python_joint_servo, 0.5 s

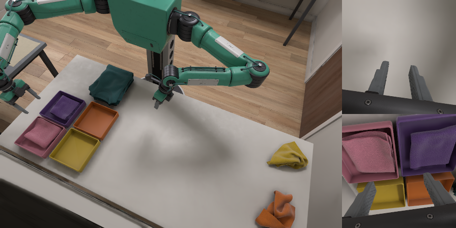R joints 94 47 -98 73 -67 78 -71, 698 -313 179, -3 34 -94, -100 -8 0, 80. L joints 85 71 -85 135 86 -77 -34, 433 253 182, 15 -20 -97, -97 14 -18, 34. Torso joints 609. Base. Camera 934 502 1049, -47 -17 -86, -40 92 4
right.servo_j([1.639, 0.813, -1.718, 1.272, -1.167, 1.366, -1.245])
right.gripper.move(0.080)
left.servo_j([1.479, 1.234, -1.481, 2.361, 1.501, -1.343, -0.596])
left.gripper.move(0.034)
torso.move(0.609)
base.move(0.000, 0.000, 0.000)

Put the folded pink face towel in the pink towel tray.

right.servo_j([1.536, 0.825, -1.682, 1.104, -1.033, 1.332, -1.420])
right.gripper.move(0.084)
left.servo_j([1.477, 1.234, -1.482, 2.361, 1.499, -1.342, -0.597])
torso.move(0.610)
